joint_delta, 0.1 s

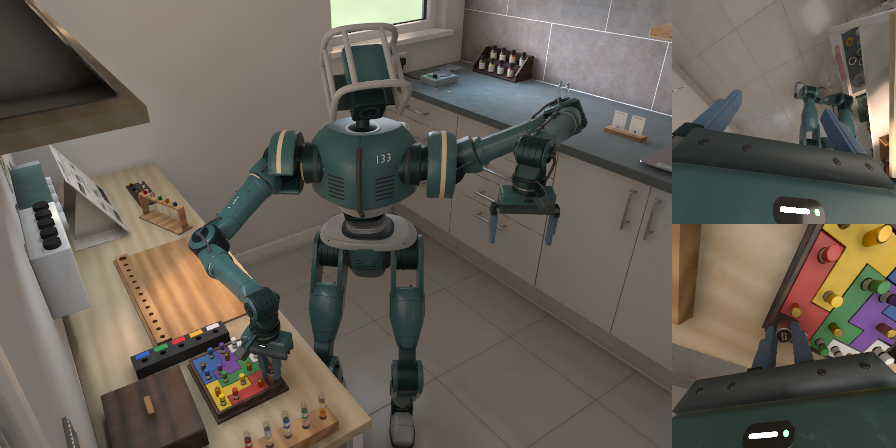R joints 59 33 -67 83 -116 91 55, 512 -183 55, 1 0 -100, -17 -99 0, 21. L joints -1 116 17 113 120 -93 28, 345 380 355, 0 0 -100, 0 -100 0, 110. Torso joints 381. Base. Camera 1408 141 1013, -85 -14 -51, -14 99 -4

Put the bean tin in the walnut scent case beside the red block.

R499500500499499499500515 B500500500
